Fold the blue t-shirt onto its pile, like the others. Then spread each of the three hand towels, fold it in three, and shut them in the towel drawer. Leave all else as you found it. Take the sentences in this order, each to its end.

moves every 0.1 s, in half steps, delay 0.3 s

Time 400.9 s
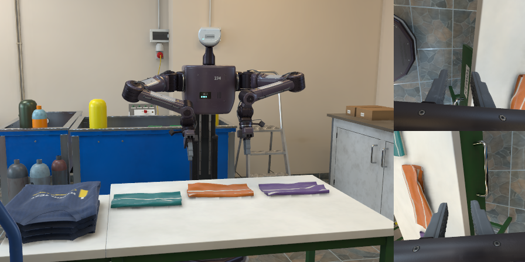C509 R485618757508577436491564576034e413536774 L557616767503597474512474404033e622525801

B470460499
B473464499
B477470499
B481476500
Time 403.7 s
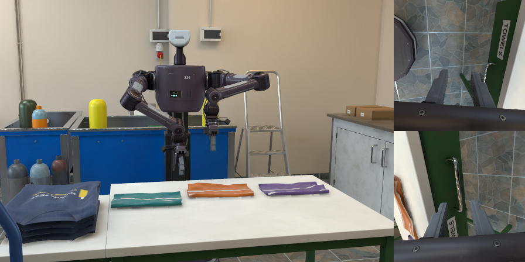C509 R483643765511567427490574567034e419548784 L521616787503597474512474404033e586525820

R509554442e530510507
R507548442500498500500e512524510
R503534456e498524508
R501520474e492520506
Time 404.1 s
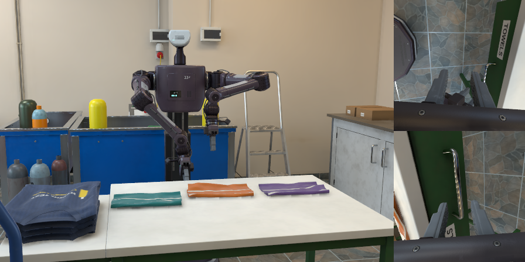C509 R488656753511564424490577564034e430549785 L521616787503597474512474404033e586525820

R498508490e492512504
R498502500
hold
hold
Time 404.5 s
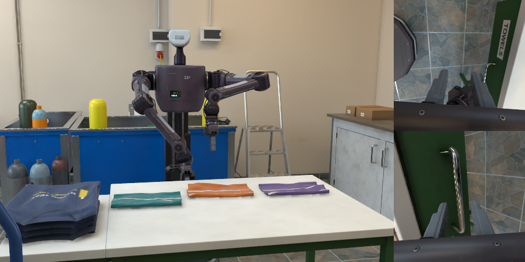C509 R489661746512564424489577563034e429554787 L521616787503597474512474404033e586525820

hold
hold
R496498500
R494498500
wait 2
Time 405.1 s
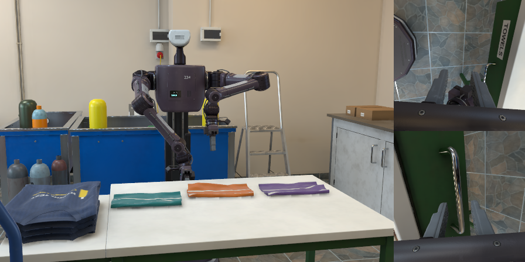C509 R489661746512564424489577563034e429554786 L521616787503597474512474404033e586525820

hold
R500504494
R500510488e500512504
R502514484e496522508
